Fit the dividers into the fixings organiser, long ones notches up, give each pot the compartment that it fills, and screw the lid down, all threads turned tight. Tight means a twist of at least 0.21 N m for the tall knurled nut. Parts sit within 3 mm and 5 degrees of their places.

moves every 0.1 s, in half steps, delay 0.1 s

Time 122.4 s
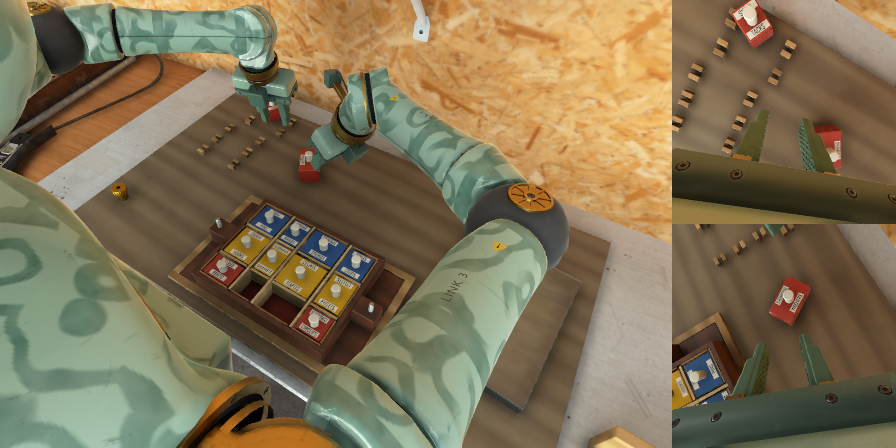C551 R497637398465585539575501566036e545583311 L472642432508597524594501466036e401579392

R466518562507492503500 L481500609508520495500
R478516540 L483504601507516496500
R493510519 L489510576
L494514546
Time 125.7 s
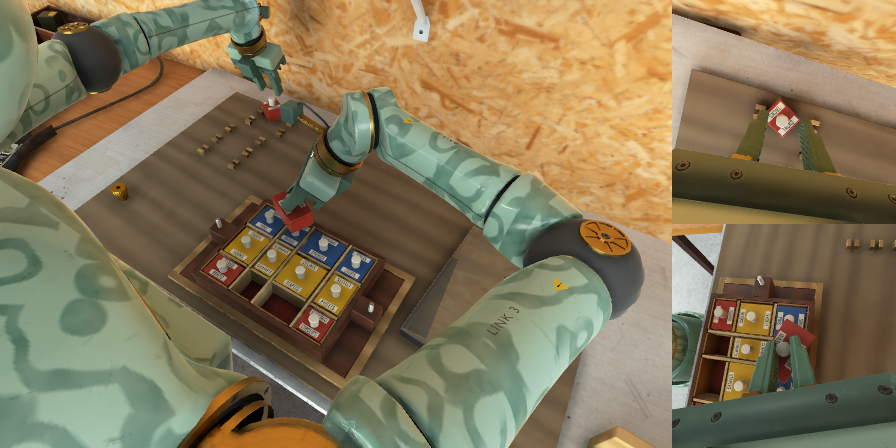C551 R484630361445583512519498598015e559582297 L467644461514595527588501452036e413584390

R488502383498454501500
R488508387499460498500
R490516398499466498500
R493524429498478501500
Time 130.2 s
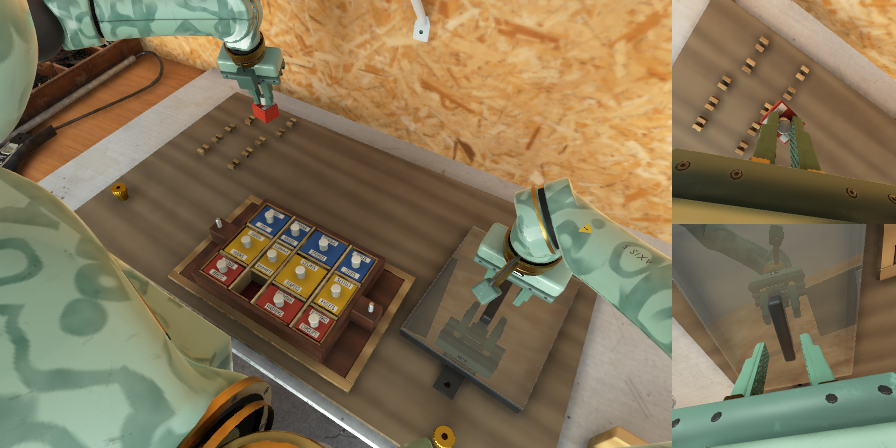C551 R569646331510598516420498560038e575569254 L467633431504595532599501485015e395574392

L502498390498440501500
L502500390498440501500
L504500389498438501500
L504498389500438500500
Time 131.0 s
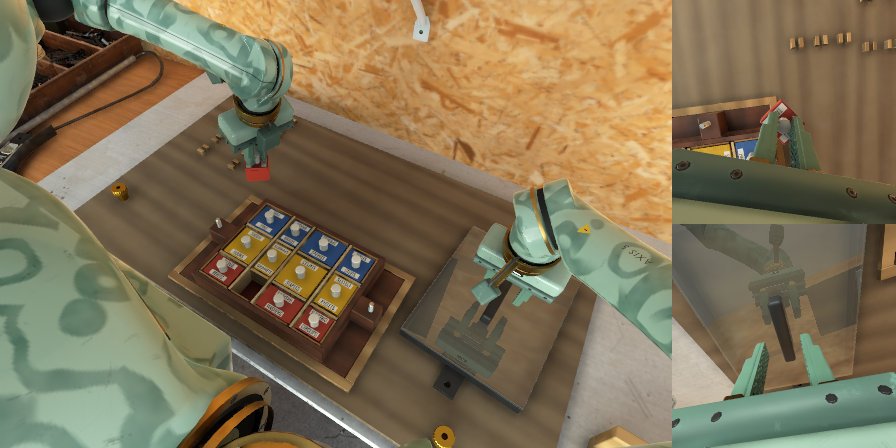C551 R569646331510598516420499560038e575569254 L468633387479595525576500565015e410558389

L502498387499438498500
L502498387497438499500
L504498386497438499500
L504498386500440500500
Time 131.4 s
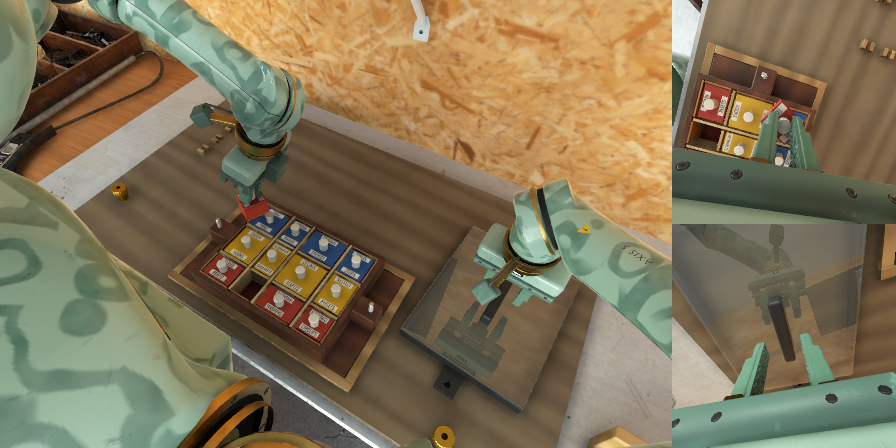C551 R569646331510598516420499560038e575569254 L468632364472595514541499591015e422550384

L504500386500442500500
L505508391498454501500
L504516401497468499500
L503524430499482498500
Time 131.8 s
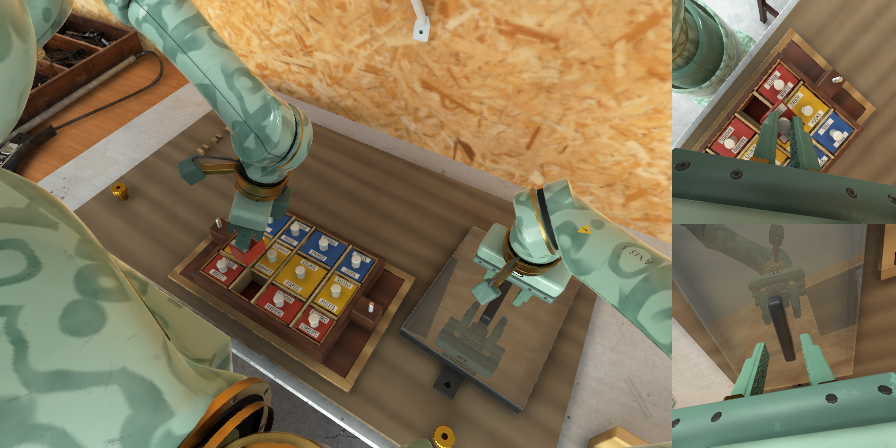C551 R569645330510598516420499560038e575569254 L469634342468595503506499600015e432544376

L502526458499490498500
L501518483
hold
hold
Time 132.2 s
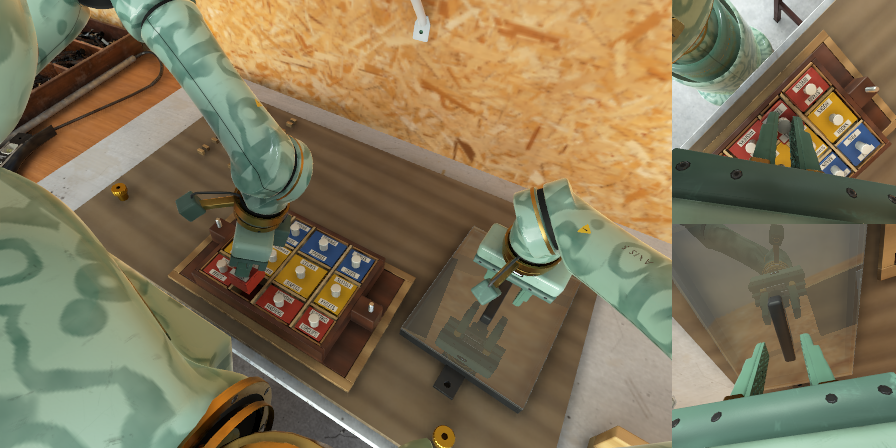C551 R569646331510598516420499560038e575569254 L469638335469595501500499600015e438546373

L499500498
hold
L500504500
L498508501
L498518501
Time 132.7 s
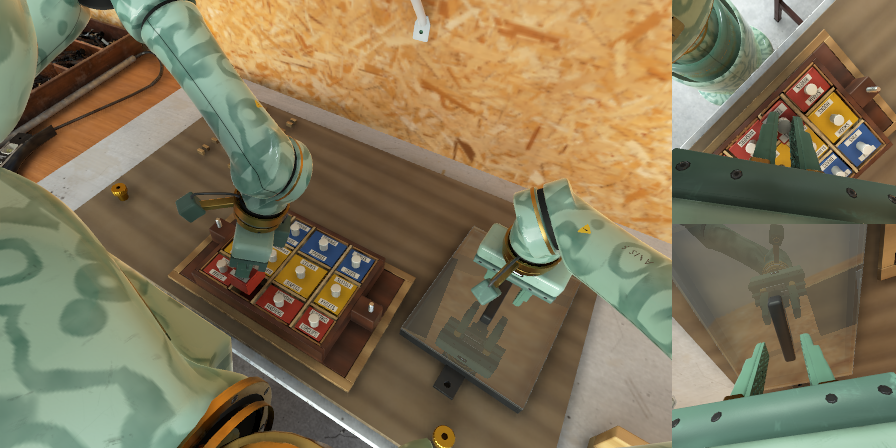C551 R569646330510598516420499560038e575569254 L469639335469595501500499600015e438547373

L497528499
L499536498
L500538500
L500532500
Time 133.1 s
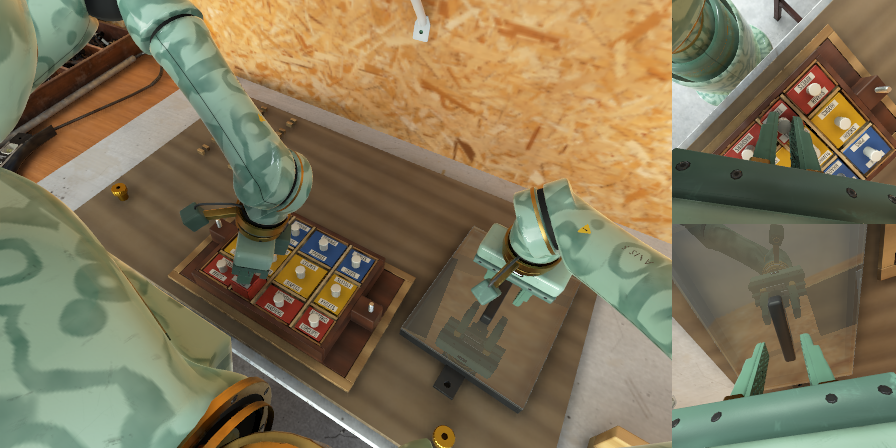C551 R569646330510598516420499560038e575569254 L469644335469595500500499600015e440551374

L500526500
L499516498
L499508498
hold
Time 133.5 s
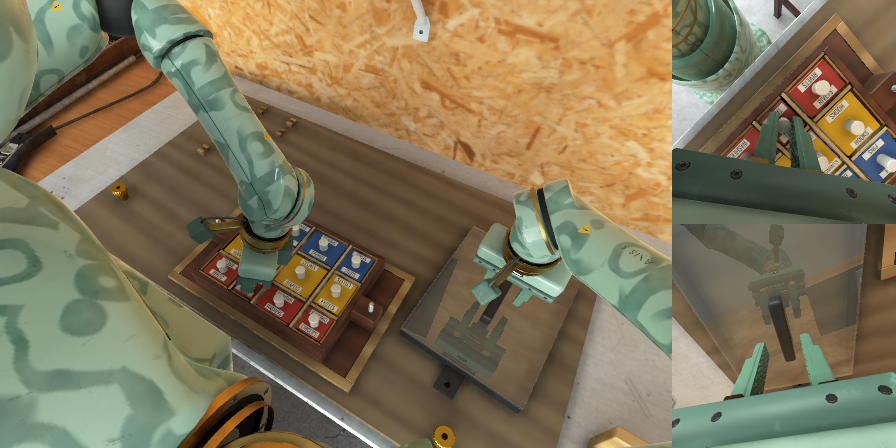C551 R569646330510598516420499560038e575569254 L469650335469595500500499600015e442555374

hold
R500514500 L500500500500502500516
R498528501 L500498500
R497536499 L499484498500500500500
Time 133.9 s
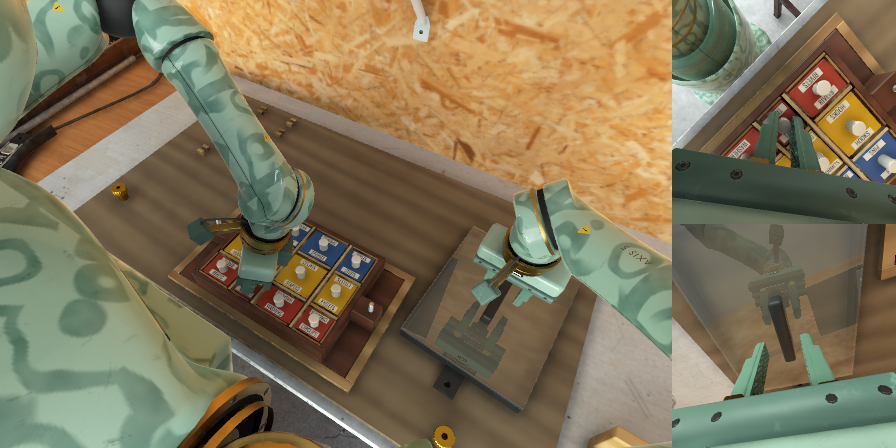C551 R569646331510598516420499560038e575569255 L469650335469595501500499600025e442555374

R497532499 L496468500
R499522498 L476458515501498497500
R500508500500500500471 L455458533501496497516
L433470551500490496500
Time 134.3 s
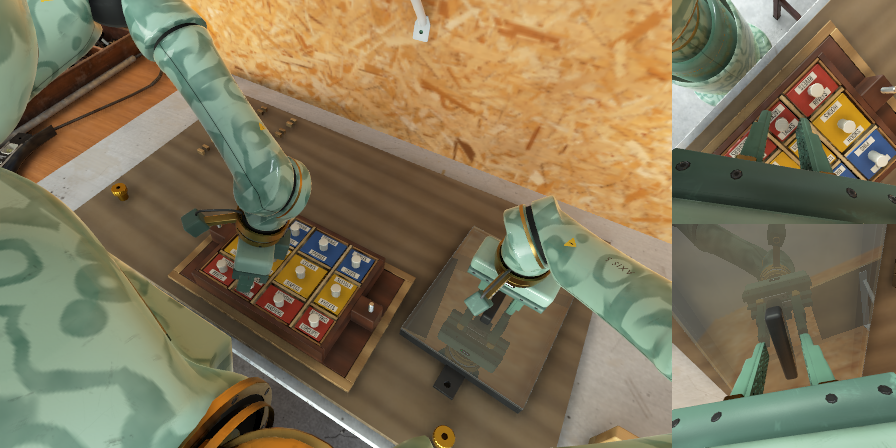C551 R569653331510598516420499560038e575572256 L468645336470595501500499600031e439551375

R497498499 L422486561500484493500
L417496564501482490500
L415500563503482489500
R499498498500500500493 L415500563503480489500
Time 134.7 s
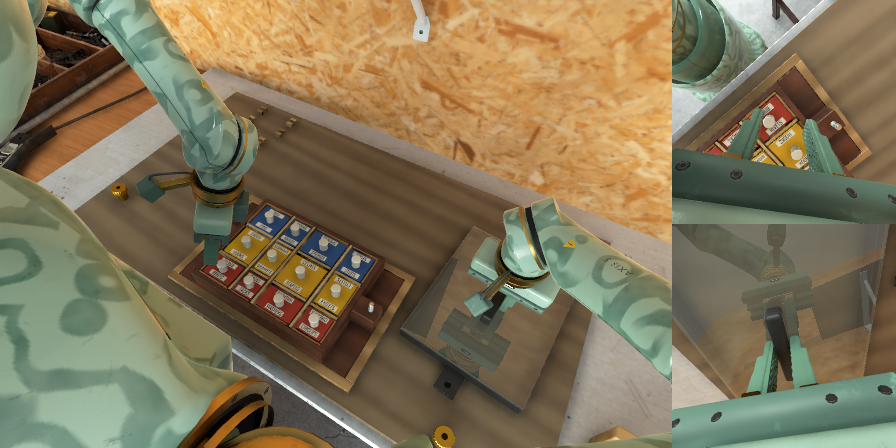C551 R569653331510598516420499560016e575572256 L453641348475597498490499600047e417546384

R500496500 L415500563503480489500e354522519
R500480500 L417500564503480489500e336548513
R497458499 L416500565504480491500e327570495
R489428502 L414500566504480491500e328582474
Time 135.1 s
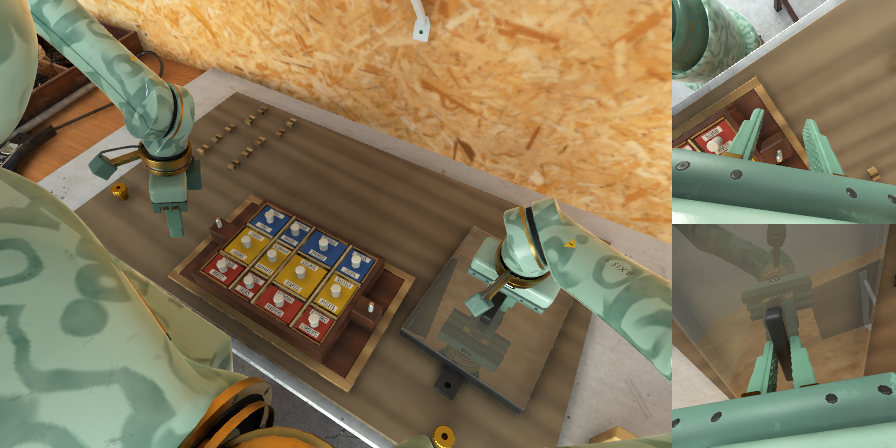C551 R569653331510598516420499560016e575572256 L436641361484599496476500597047e386550388

R477406505 L414500566506480491500e341572454
R444414509500508500500 L414502566506480491500e361566436
R415436515500520500500 L414500566506482491500e377558424
R396462518499538498500 L412500567506482491500
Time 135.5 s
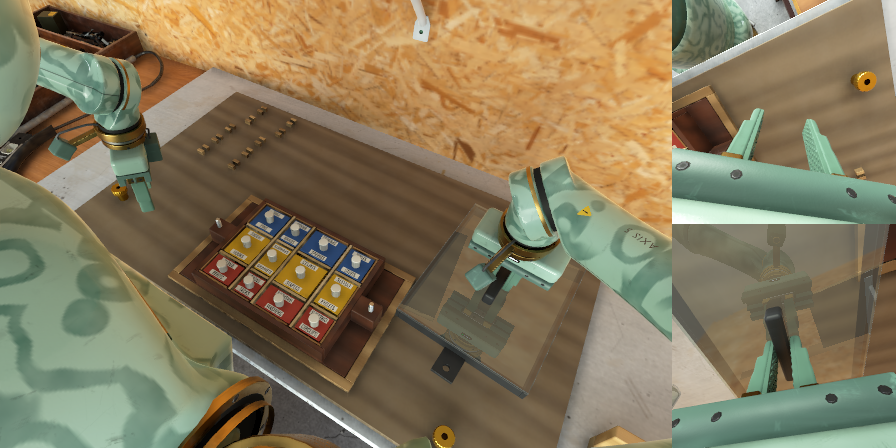C551 R561635332511598515423499564016e574563258 L416641376493600497461500592047e346569375

R393480518500554500500 L412506567505482492500
R391490519500562500500 L422516563504486495500
R392496516501564502500 L431528553505490497500
R390498517501566502500 L457534534
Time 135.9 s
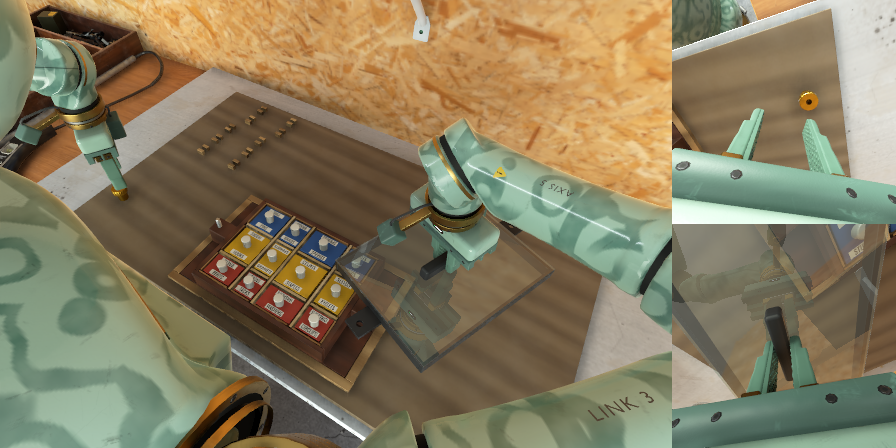C551 R542632335515598510448499586016e572561271 L401642388498600499452500587047e335574364

R391498519501566502500 L482534513
R391498519500566500500 L498522501
R390498517500564500500
R389498515501564502500 L499500498500500500500
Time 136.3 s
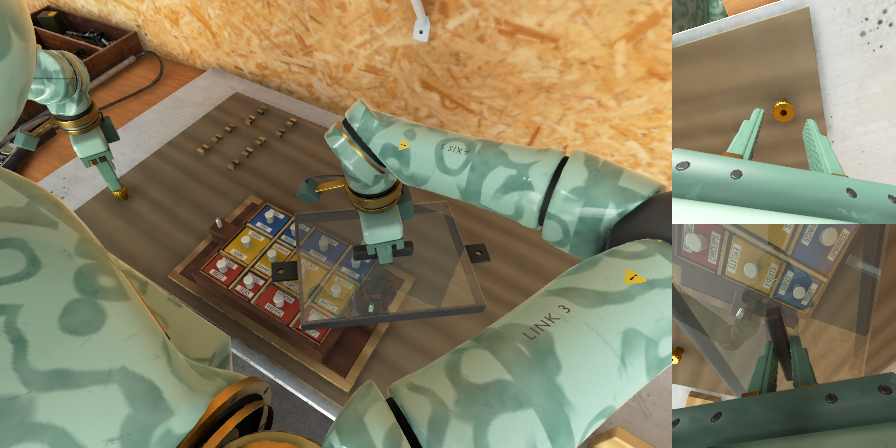C551 R520632339518598502494499600016e563563291 L396649392499600501450499586047e333576361

R392498516501564502500
R392500516501560502500
R399504516503550501500
R422510511503530501500
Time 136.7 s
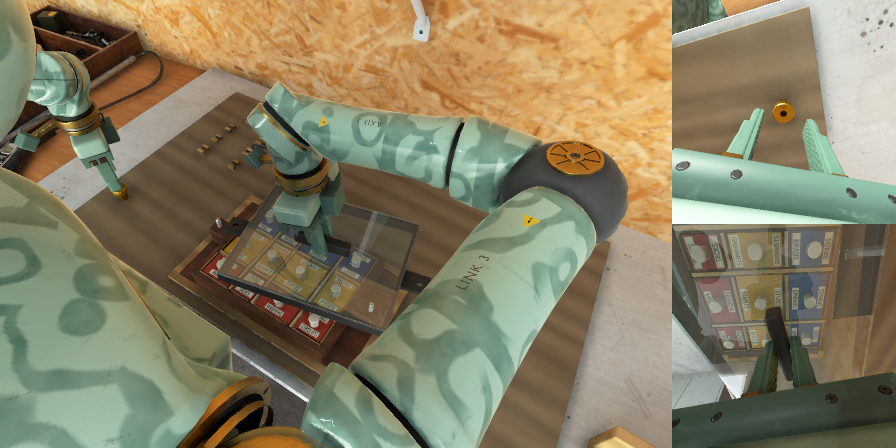C551 R497632342516599493540500592016e549568308 L396649392499600501450499586047e333576361

R452516506501514502500
R479512504
R494502502500500500500
hold
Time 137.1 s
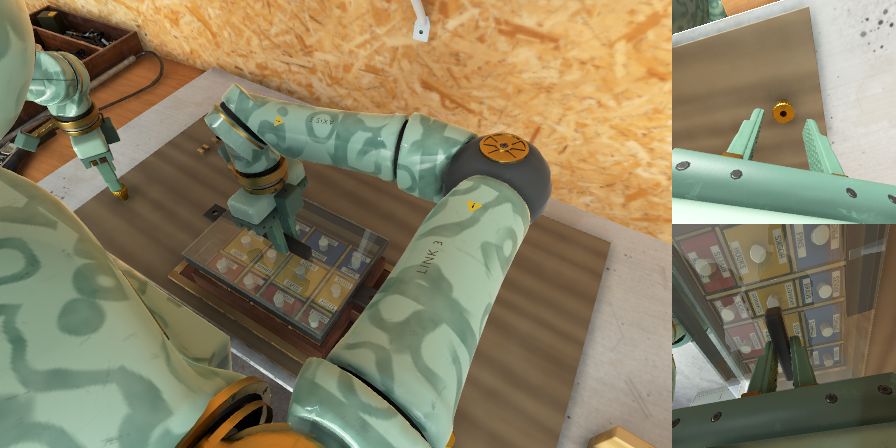C551 R485635344514599492553500585016e541572315 L396649392499600501450499586047e333576361

hold
R502498499
hold
R502498499
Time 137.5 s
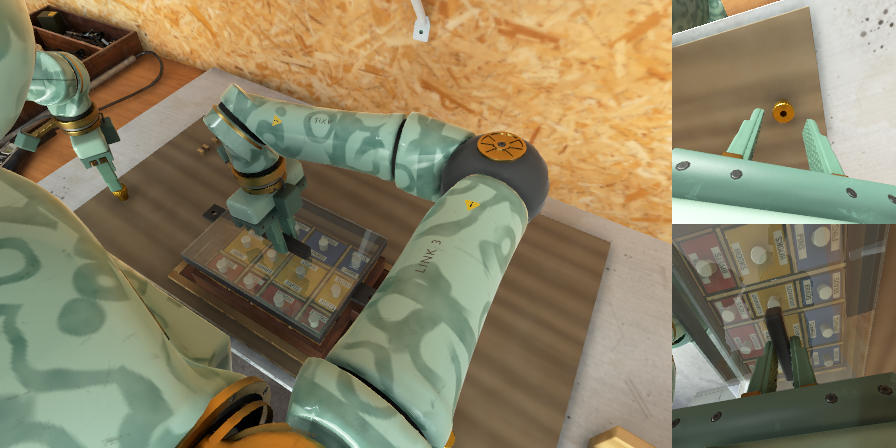C551 R485635344514599492553500585016e540572315 L396649392499600501450499586047e333576361

R502498499
hold
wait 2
R501500497
R501504497
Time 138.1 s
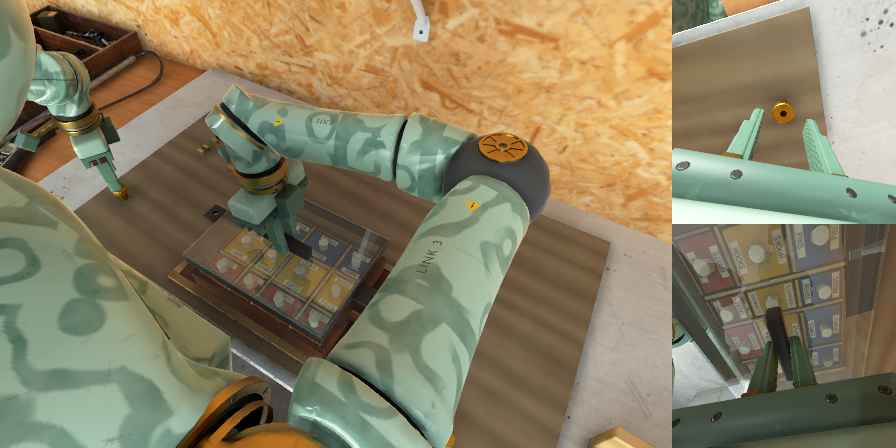C551 R485635344514599492553500585016e541572315 L396649392499600501450499586047e333576361

R502508499
R500510500
R499514498
R499518498
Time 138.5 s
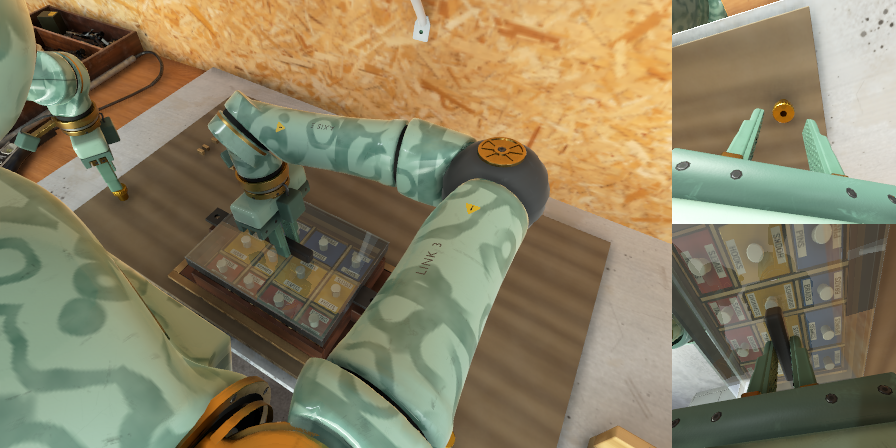C551 R486638344514599491553500585016e541573315 L396649392499600501450499586047e333576361

R500518500
R500518500
R499514498
R499508498
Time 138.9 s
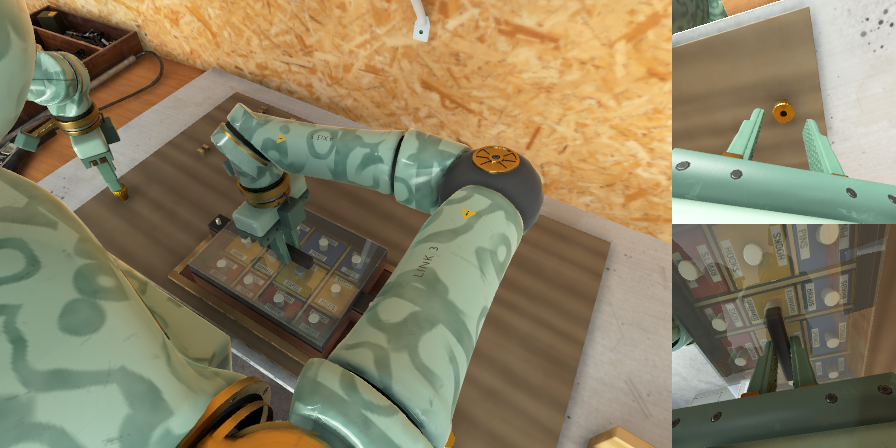C551 R486642344514599491553500585016e540576315 L396649392499600501450499586047e333576361

hold
hold
R500502500500500500516 L500514500
R500498500 L502528499498498501500
R502484499 L501534497
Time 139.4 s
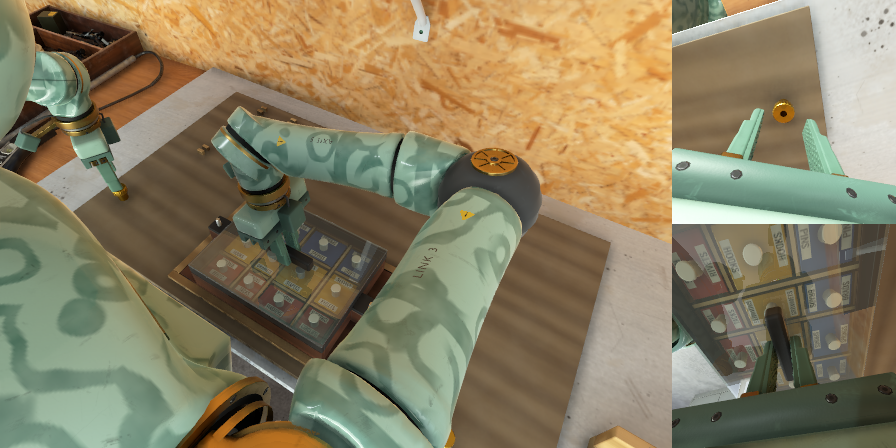C551 R486643344514599491553500585030e540577315 L396650392499600501450499586047e333576362

R504466495 L500530500
R521458473499506498500 L499520498
R542462450498512497514 L499508498500500500473
R560476429497524495500
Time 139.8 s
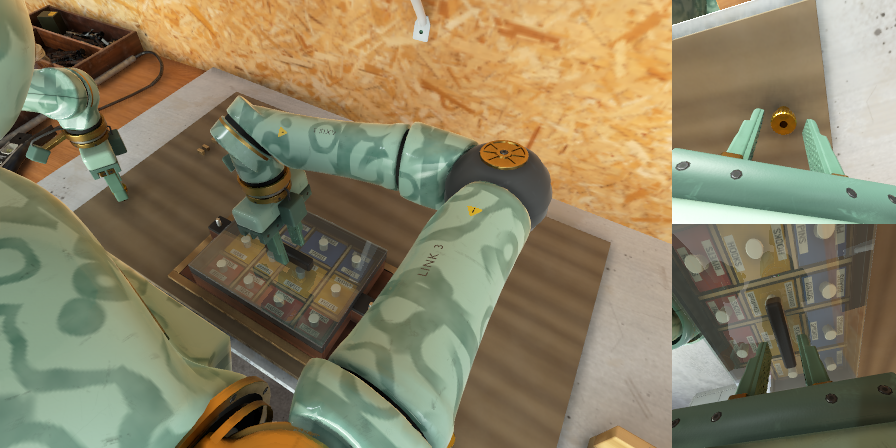C551 R487637342515599491554500584032e542573314 L396656392498600500449499586047e335576364

R569490419493536493500
R573498414492542491500
R574498411490544492500e566512428
R574498411490544492500
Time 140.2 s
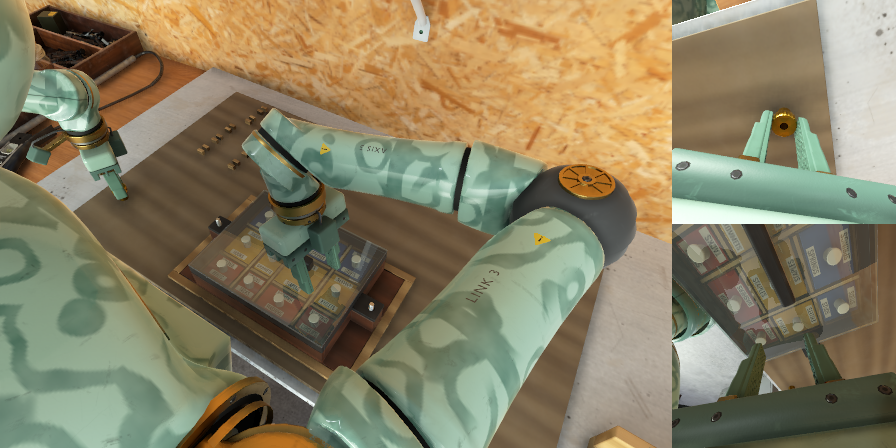C551 R501634327516597485571499570046e555571302 L396657392498600500449499586027e335576364

R572500412489544493500 L502496499
R572500412487544494500 L502484499
R571500410487546494500 L501466497
R572500412488544496500 L505440497
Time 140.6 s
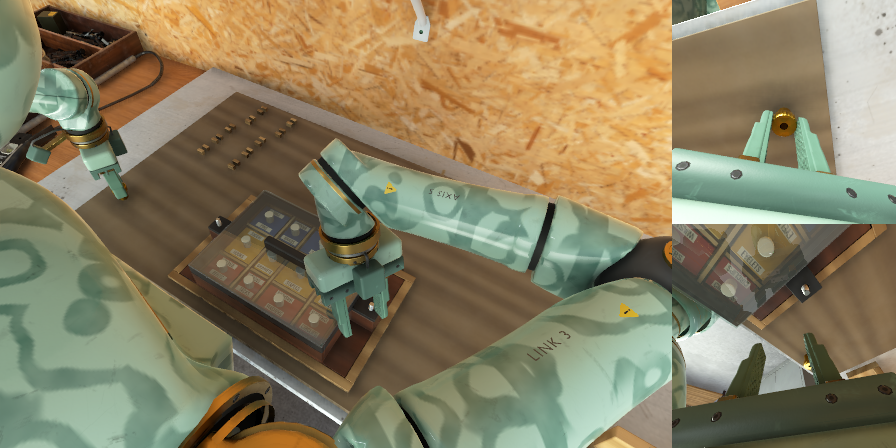C551 R516634309513595473589500545046e568573284 L396655392498600500449499586027e334577363

R572500412488544496500 L512420493500498500500
R571506413486544497500 L533416481500492500500
R568516417486542497500 L556424472500482500500
R559536428489534497500 L576442464500466500500
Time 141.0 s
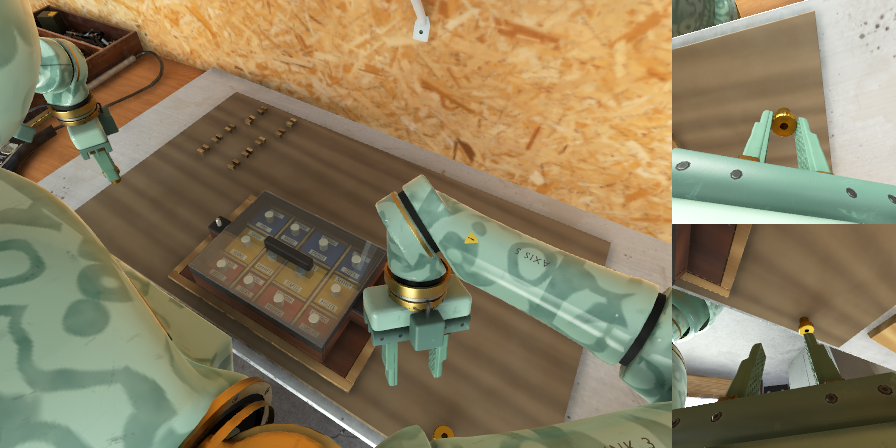C551 R530635292505593462599501515046e575574259 L399641390499600500447499585027e333575362

R548552441493522500500 L585462458500452500500e560460562
R529554463497512499500 L588478456500446500500
R512542485499504498500 L591486457500444500500
R501524497 L594496455499444498500
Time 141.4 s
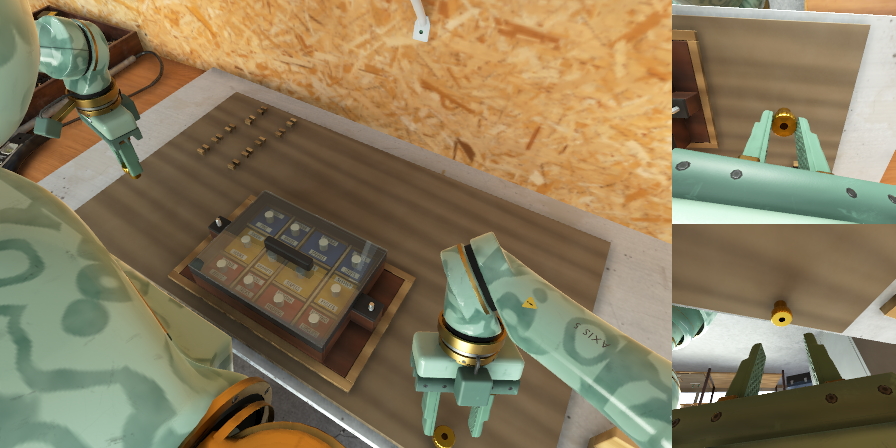C551 R540644280498590457600501497046e575577242 L416632382498600501424498565027e345568374

L594500455501444497500
L593500453501444497500
L593502453499444498500
R500500500 L589512458499450498500
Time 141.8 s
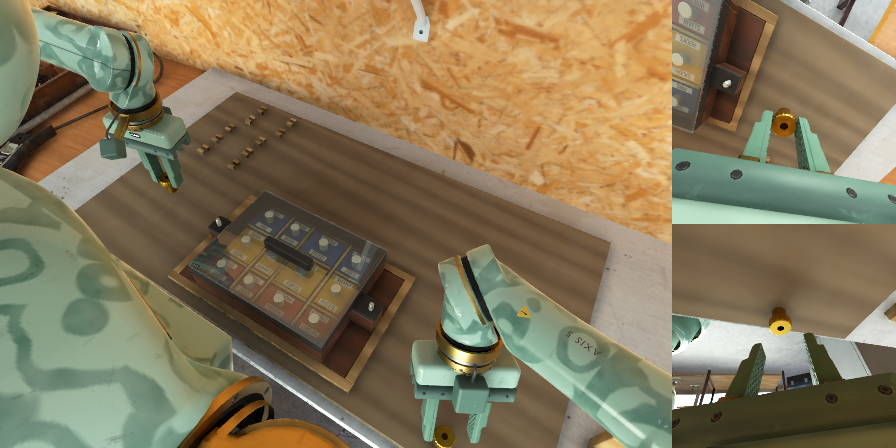C551 R540647279498590457600500497046e575578242 L435632373498600501405498530027e366560386

L580522462501458497500
L556528472501472497500
L531528485
L511518495499496498500
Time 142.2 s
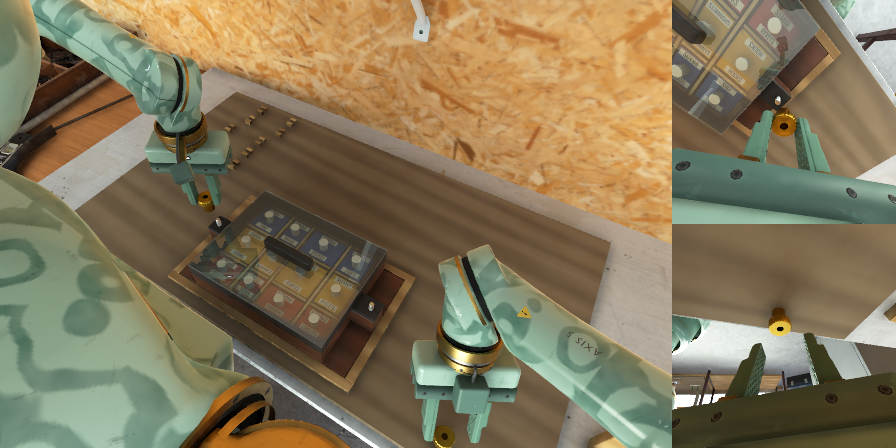C551 R541647280498590457600500497046e575578243 L451636365499600501400499501027e387557390

hold
hold
hold
hold
hold
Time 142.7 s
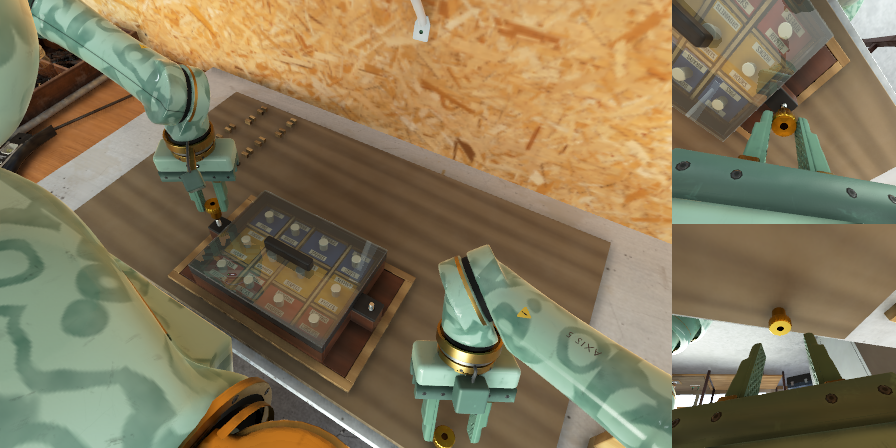C551 R540647280498590457600500497046e575578242 L453638365499600500400499499027e389558391

R497498499 L497500499
hold
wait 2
L500502500
L500504500
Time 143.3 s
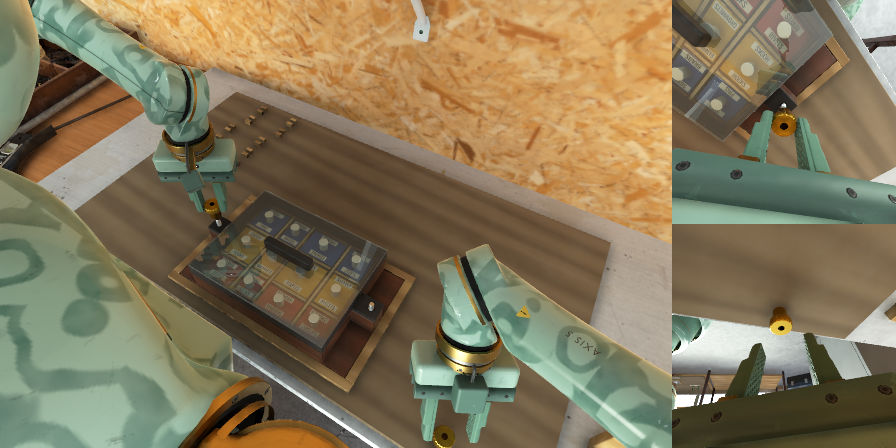C551 R540647280498590457600500497046e575578243 L452638365499600500400499499027e389558391

L500508500
L500510500
L500512500
L500512500
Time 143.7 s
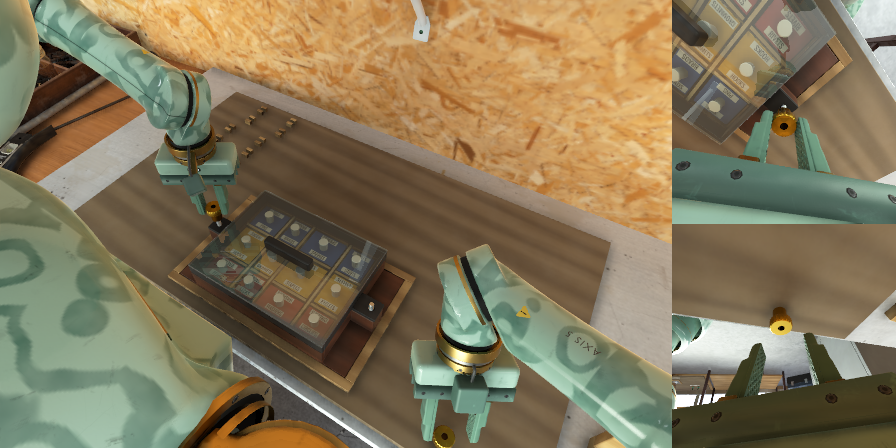C551 R540647280498590457600500497046e575578243 L452640365499600501400499499027e389559391

L499512498
L500512500
L500508500
L500504500
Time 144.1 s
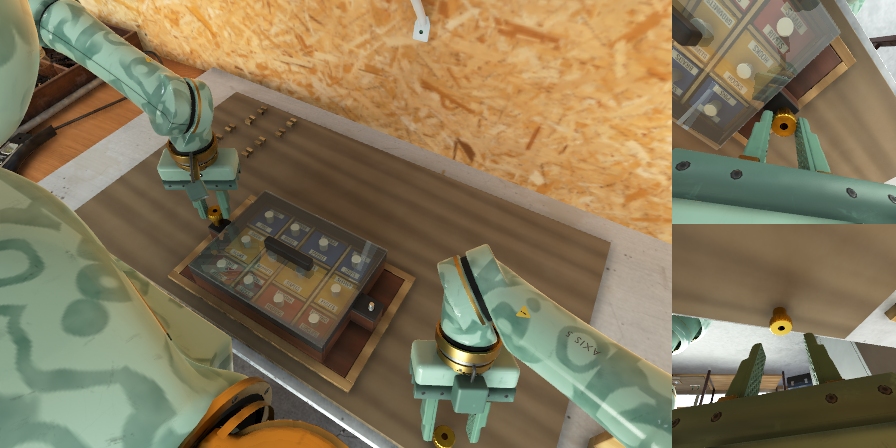C551 R540647280498590457600500497046e575578243 L452643365499600500400499499027e390561391

hold
hold
R500514500
R500528500502500499500
R500534500
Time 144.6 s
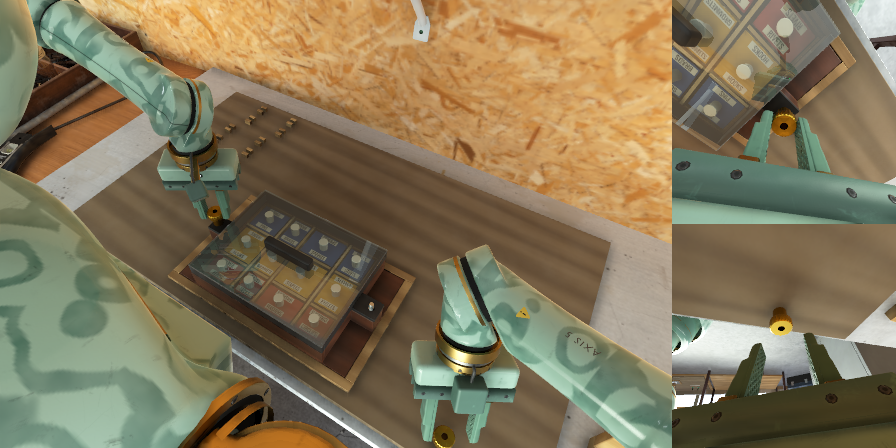C551 R540648280498590457600500497046e575578243 L452643365499600500400499499027e390561391

R500532500
R500522500
R500510500
R498502501
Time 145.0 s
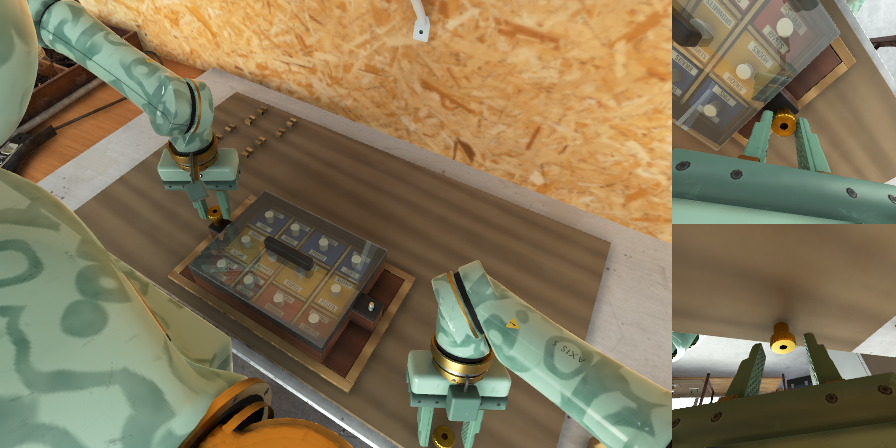C551 R540655280499591458600500497046e575581244 L452643365499600500400499499027e390561391

hold
hold
R500498500500500500473
hold
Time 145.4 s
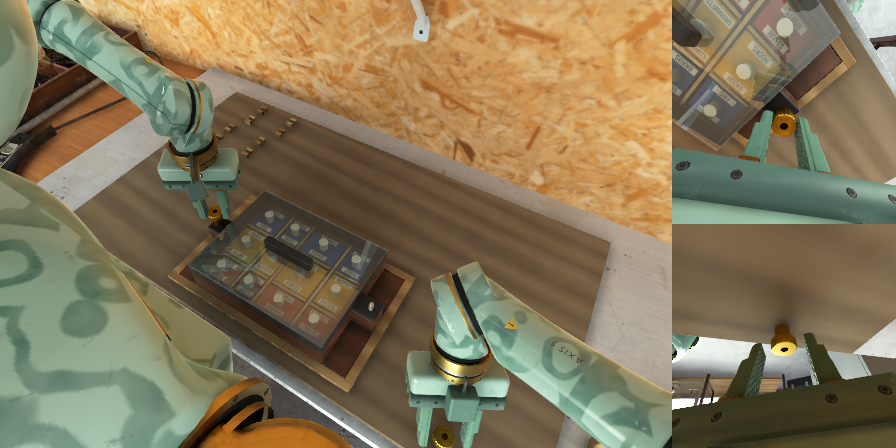C551 R540655280499591458600500497046e575581244 L452643365499600500400499499027e390561391

hold
hold
R500496500
R500482500
R498460501
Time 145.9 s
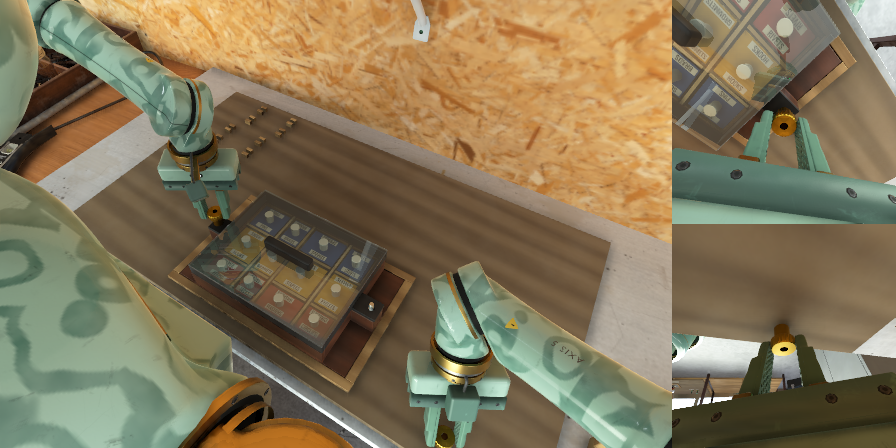C551 R540654280499591458600500497027e575581244 L452643365499600500400499499027e390561391

R495430508
R490408518
R477410543
R465424569498502501500
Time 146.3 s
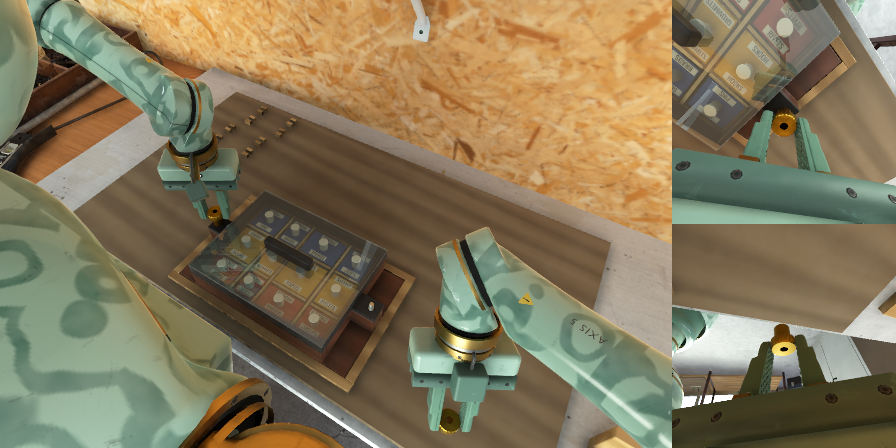C551 R539639282499591458600500497027e575576244 L452643365499600500400499499027e390561391

R455448590
R449470598498502501500
R446490602
R446500602500502500500
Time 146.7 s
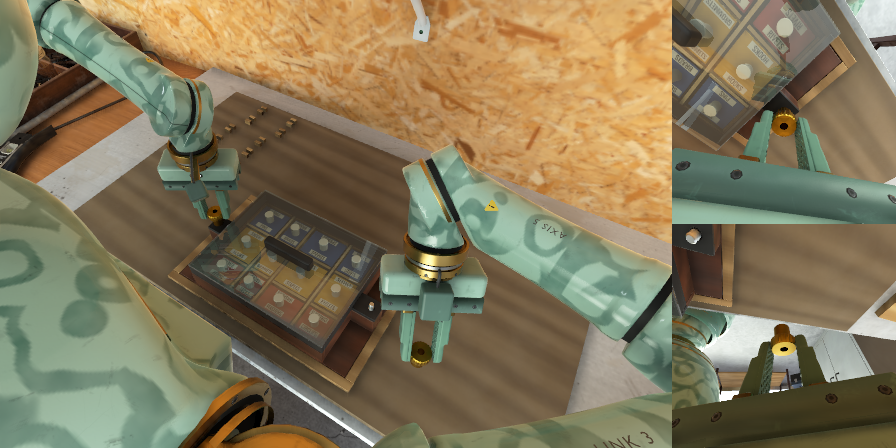C551 R529630300498590457600500496027e574573264 L452643365499600500400499499027e390561391

R448510601
R451520592
R466530566
R482532535
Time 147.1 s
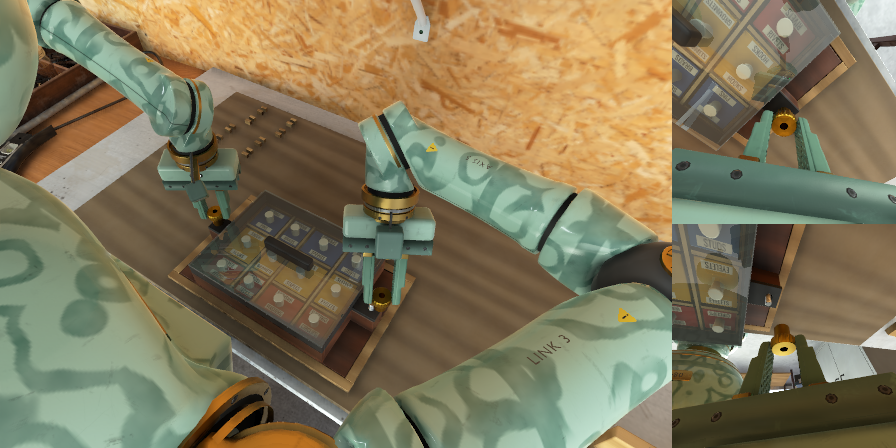C551 R519632320498590456600500496027e566575287 L452643365499600500400499499027e390561391

R494524513
hold
R500502500500502500500
hold
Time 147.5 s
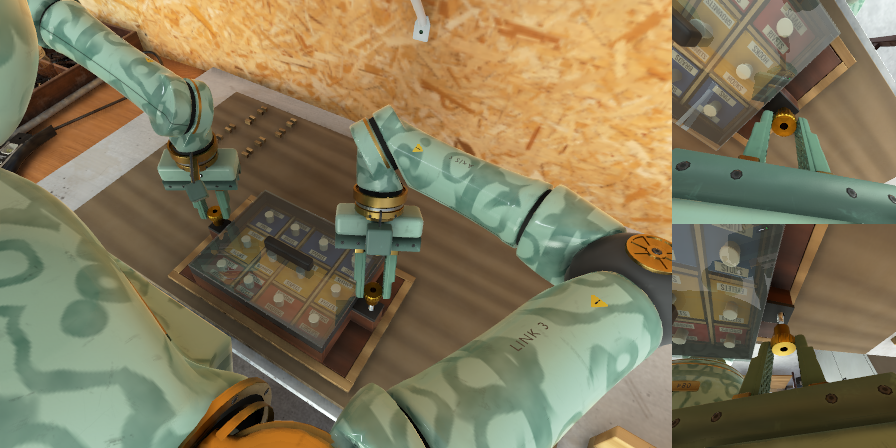C551 R518636323498590457600500495027e564578291 L452643365499600500400499499027e390561391

hold
R500502500
R500504500
R500508500501500502500
R500510500
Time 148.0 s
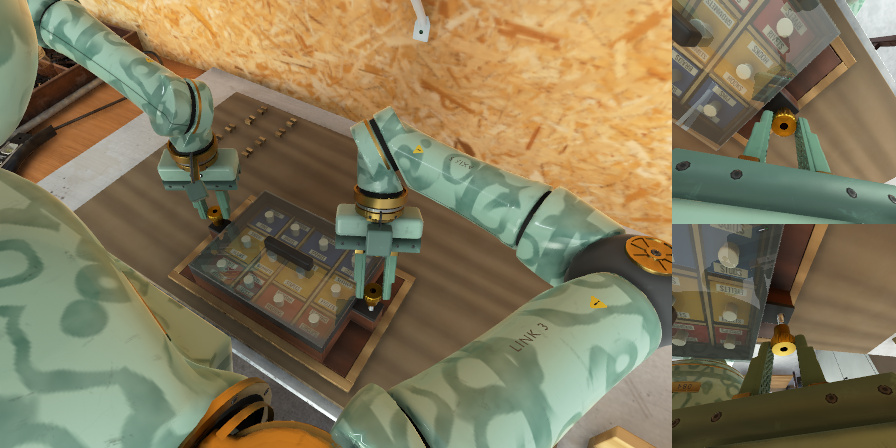C551 R518637323497590457600500495027e564578291 L452643365499600500400499499027e390561391

R502514499
R500514500
R500512500
R500510500
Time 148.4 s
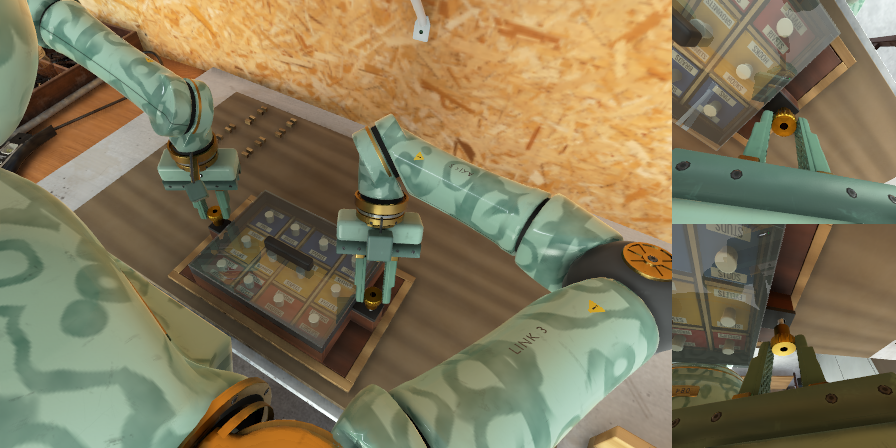C551 R518639323497590457600501494027e564580291 L452643365499600500400499499027e390561391

R500508500
hold
R500502500
hold
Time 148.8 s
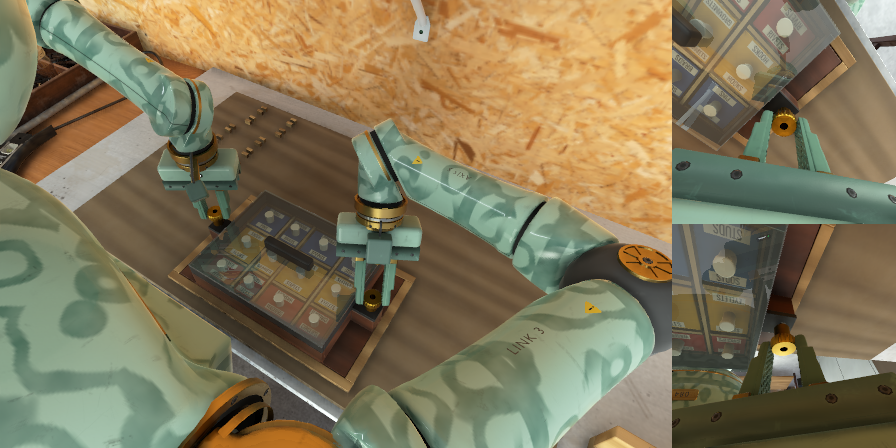C551 R518641323497590457600501494027e564581291 L453643365499600500400499499027e390561391

hold
R500504500500500500511
hold
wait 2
R499494498502494499500
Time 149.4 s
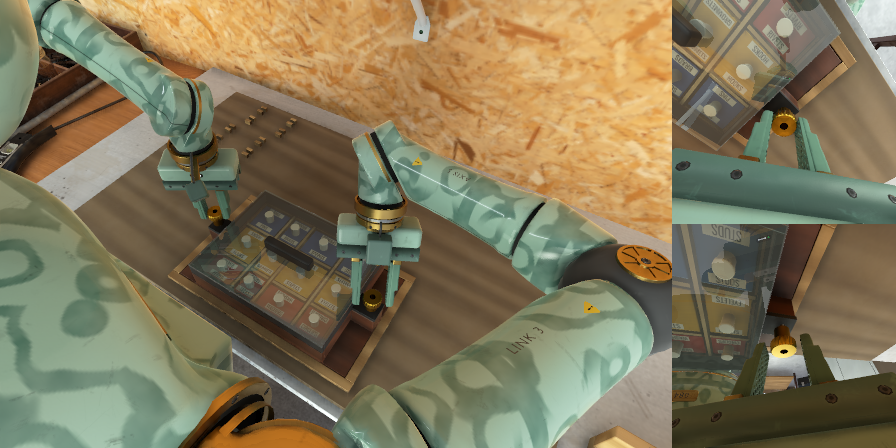C551 R518642323497590457600501494038e564581291 L453643365499600500400499499027e390561391

R500488500503482501500
R500486500506460501500
R501490502510434501500
R501494502514412503500
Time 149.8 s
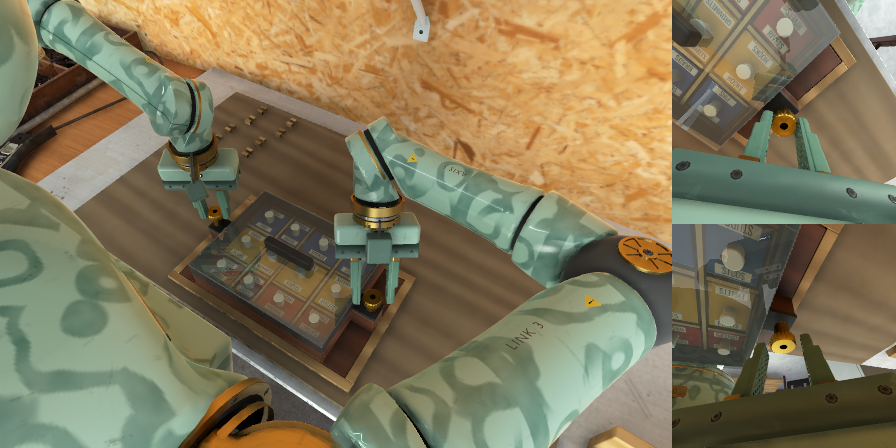C551 R518640323502591459600501508038e563578292 L453643365499600500400499499027e390561391

R501496502513400506500
R502498503511396507500
R502500503511396510500
R501502502509396514500
